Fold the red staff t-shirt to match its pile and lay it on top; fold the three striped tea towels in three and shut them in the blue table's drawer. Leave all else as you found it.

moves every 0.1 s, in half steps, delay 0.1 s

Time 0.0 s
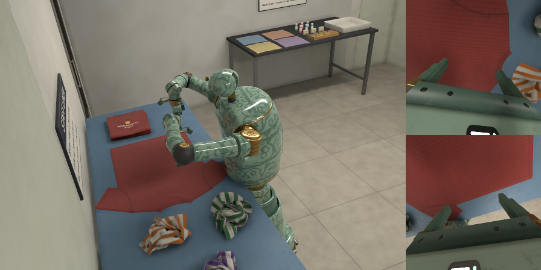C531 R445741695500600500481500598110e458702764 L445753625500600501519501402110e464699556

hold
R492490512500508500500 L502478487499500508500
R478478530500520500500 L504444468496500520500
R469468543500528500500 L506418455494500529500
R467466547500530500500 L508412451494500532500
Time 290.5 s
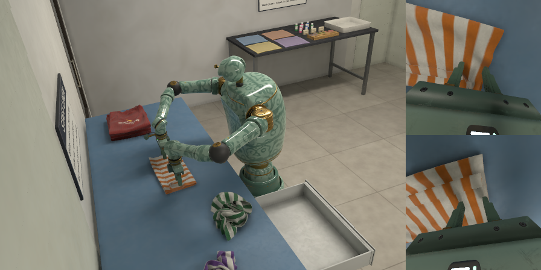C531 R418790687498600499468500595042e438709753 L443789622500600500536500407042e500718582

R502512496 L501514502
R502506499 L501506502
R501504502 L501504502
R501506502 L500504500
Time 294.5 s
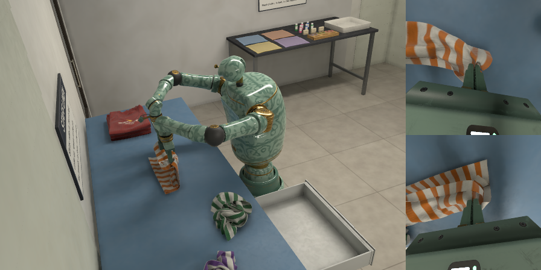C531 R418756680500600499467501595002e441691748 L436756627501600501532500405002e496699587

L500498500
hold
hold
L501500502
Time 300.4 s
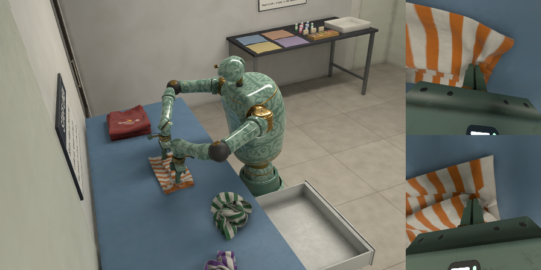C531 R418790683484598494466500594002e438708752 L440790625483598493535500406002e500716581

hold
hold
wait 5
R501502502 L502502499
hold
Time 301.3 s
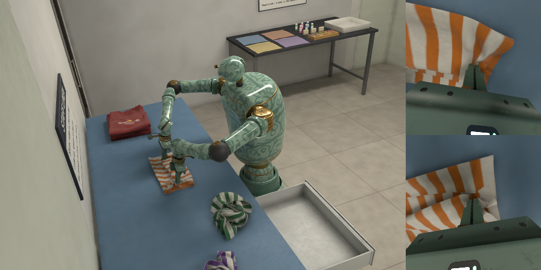C531 R418790683483598494466500594002e438708751 L440790625483598493535500406002e500716582

R501504502 L500504500
R500502500500500500506 L500502500500500500510
L502502499500500500506
R500500503500500500508 L503500497500498500512
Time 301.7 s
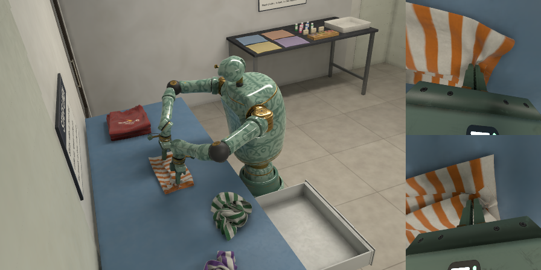C531 R418791683483598494466500594006e438708751 L440791625484598493535500406002e500717581

R500500506 L503498495
R499500508500500500507 L503498495500500500519
R498500507 L503498495
R498500507500500500507 L503500495500500500512
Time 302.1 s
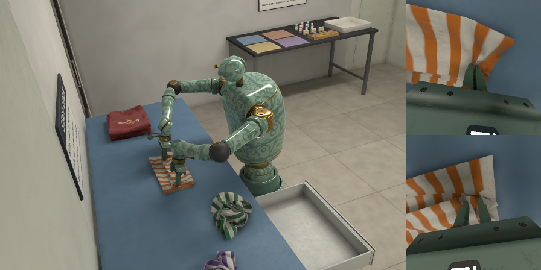C531 R418791684483598494466500594021e438708752 L441791624484598493536500407021e501717581

L502498496
R500498506500500500507 L502500496500500500507
R498500507 L503500495
R498500507500500500507 L503500495500500500507
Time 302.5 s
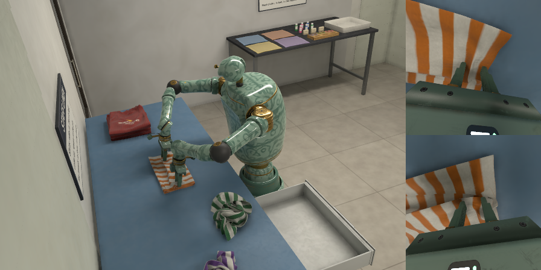C531 R417791685483598494466500594035e438708753 L441791623484598493536500407035e501717580

R500500506 L503500495
R500500506 L503500495
R500500506
hold
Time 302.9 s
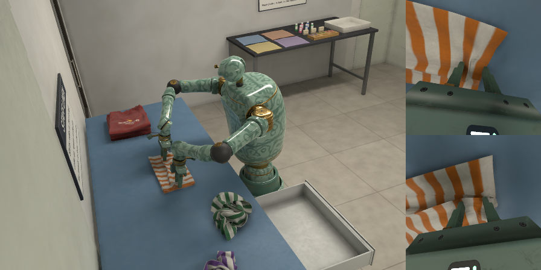C531 R417791686483598494466500594042e438708754 L442791622484598494536500407042e502717579

hold
hold
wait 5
R501470502500508500500 L502470499500494500500
R503444500499516498500 L503444500500488500500
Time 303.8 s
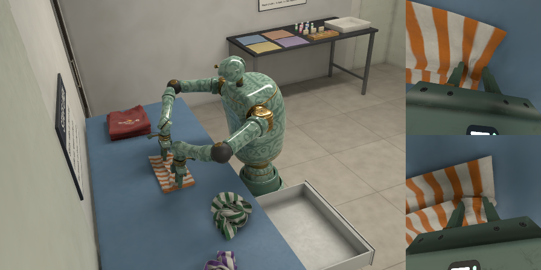C531 R417791687484598494467500594042e438708755 L442791622484598494536500407042e502717579

R503448500496524495500 L503448500503480497500
R501474502496530493500 L503474500507472496500
R497488503495534491500 L499488498509468495500
R498490501495534491503 L500490497510466496503
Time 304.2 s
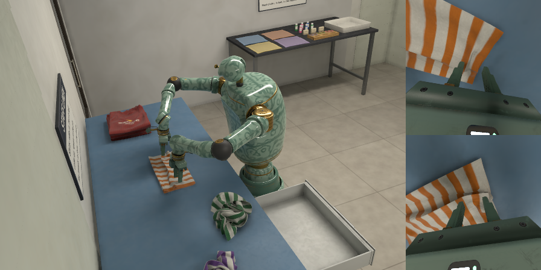C531 R417782687486599495485503599042e438704756 L442782622486599494551502414042e503713579

R500488503495534491500 L502488499510466496500
R501486502494534490500 L500486500510466496500
R500488503494534490500 L499488498509468495500
R497488503495534491500 L499488498509468495500
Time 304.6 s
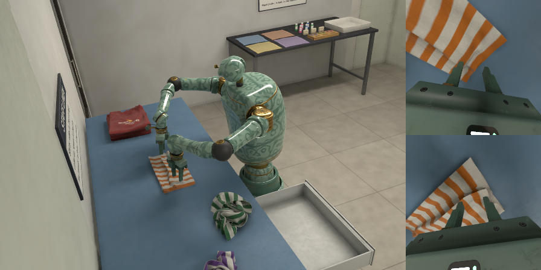C531 R416780687492599494511507599045e438704757 L442780621490600499571506430045e503713578

R498488501495534491500 L500488500510468496500
R501488502495532491500 L502488499510466496500
R498488501494532490500 L500488497510466496500
R498486501494534490503 L499486498509468495500
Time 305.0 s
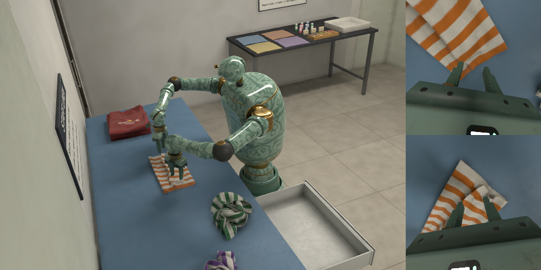C531 R416778688497600492535509593045e438705758 L442778621493600504586508450045e504714578

R498486501495534491500 L498486501510468496500
R498488501496534490500 L500486500510468496503
R498488501496534490500 L500488500510468496500
R498488501495534491500 L499488498509468495500
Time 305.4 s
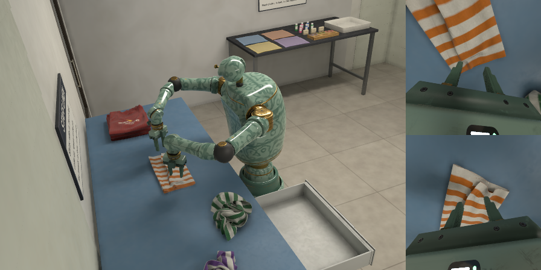C531 R415775688502599489558508581048e439706760 L441775621494599510596508472048e505715577

R498488501495532491500 L499488498509466495500
R498488501494532490500 L499486498510466496500
R500486500494534490500 L500488500510468496500
R498486501495534491500 L498488501510468496500
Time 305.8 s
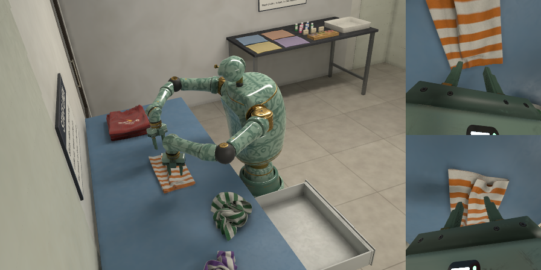C531 R415773688506598484576506564048e439707762 L441772620495599516600506497048e506716576

R498486501495532491500 L497486500510468496500
R497488500495534491503 L497486500510468496503
R497488500495534491500 L499488498509466495500
R498488501495530491500 L499488498509468495500
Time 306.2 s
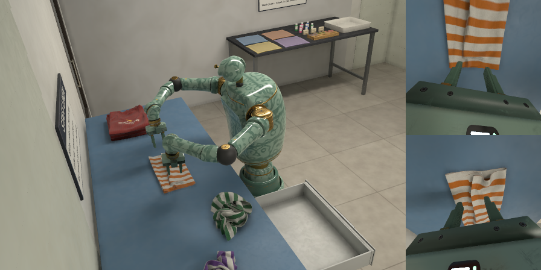C531 R414770688508597479590502543051e439708764 L440770620493597522598502521051e508717575

R500492500496520495500 L500492500506482498500
R501496502499508498500 L500496500503494500500
hold
hold
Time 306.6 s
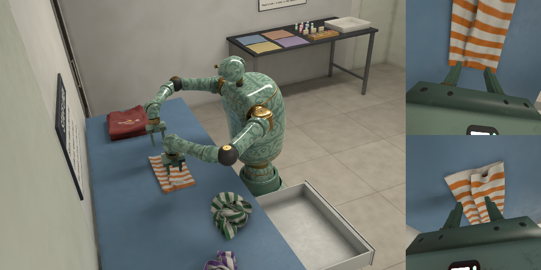C531 R414769688508597476595500532051e439708766 L440769620492597525595500532051e509718574

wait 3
R502500499
L501498502
hold
hold
R525514513504500502494 L525516510494500500494
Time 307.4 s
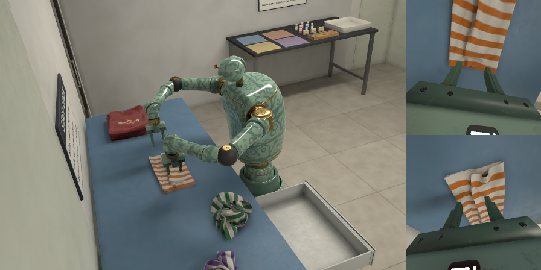C531 R414769688508597476595500532051e439708766 L440769620492597525595500532051e509718574

R548530524508500503489 L548532522490500498488
R560538530510500505500 L559538525489500496500
R560538530510500502494 L558536524489500496495
R559540528510498502500 L558538524489500496500
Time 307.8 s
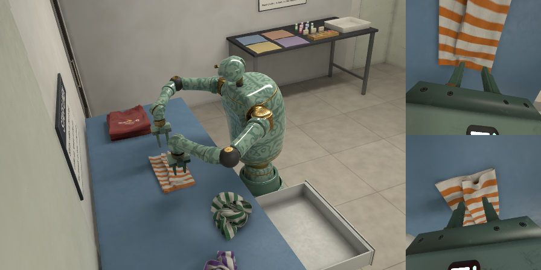C531 R422774692506598480595501532040e440709770 L448774624493598519595500532039e511719573

R555538526510498502500 L555538523490500495500
R539534517508500503500 L537534515492500497500
R515530508508500503500 L515530505493500498500
R503528500507500502500 L503528500493500498500
